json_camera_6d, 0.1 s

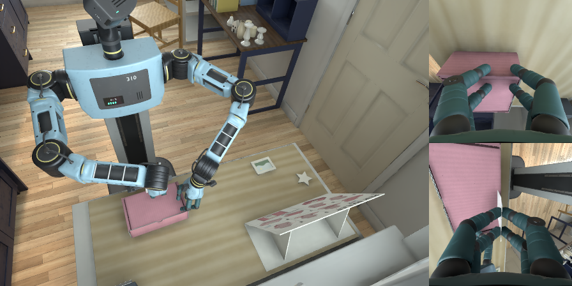R -216 156 978, -23 26 94, -31 -93 18, 0, tips 19 -4 130, 19 7 130, -19 6 130, -19 -5 130. L -116 232 1047, -40 67 62, 39 74 -55, 30, tips 19 23 131, 19 -23 131, -19 -23 131, -19 23 131. Base. Camera 1051, 8 -63 -77
{"right": {"position": [-0.216, 0.156, 0.978], "rotation": [-0.922, 0.252, -0.295, -0.312, -0.933, 0.178], "gripper": 0.000, "thumb": [0.019, -0.004, 0.130], "index": [0.019, 0.007, 0.130], "middle": [-0.019, 0.006, 0.130], "ring": [-0.019, -0.005, 0.130]}, "left": {"position": [-0.116, 0.232, 1.047], "rotation": [0.828, -0.017, 0.560, 0.388, 0.738, -0.552], "gripper": 0.030, "thumb": [0.019, 0.023, 0.131], "index": [0.019, -0.023, 0.131], "middle": [-0.019, -0.023, 0.131], "ring": [-0.019, 0.023, 0.131]}, "base": [0.000, 0.000, 0.000]}

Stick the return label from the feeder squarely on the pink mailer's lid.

{"right": {"position": [-0.212, 0.178, 0.983], "rotation": [-0.922, 0.252, -0.294, -0.312, -0.933, 0.179], "gripper": 0.000, "thumb": [0.019, 0.010, 0.123], "index": [0.019, -0.014, 0.118], "middle": [-0.019, -0.015, 0.118], "ring": [-0.019, 0.016, 0.117]}, "left": {"position": [-0.116, 0.235, 1.052], "rotation": [0.835, -0.023, 0.549, 0.387, 0.734, -0.558], "gripper": 0.030, "thumb": [0.019, 0.023, 0.130], "index": [0.019, -0.023, 0.131], "middle": [-0.019, -0.030, 0.133], "ring": [-0.019, 0.023, 0.131]}, "base": [0.000, 0.000, 0.000]}
